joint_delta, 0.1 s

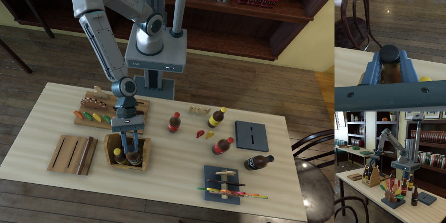R joints 44 41 53 115 22 -21 127, 697 15 275, 82 19 -54, 22 -98 0, 26. Torso joints 534. Base. Camera 838 116 887, -45 3 -89, -8 99 7

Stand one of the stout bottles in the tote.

R497531500504483474496474 B500500500
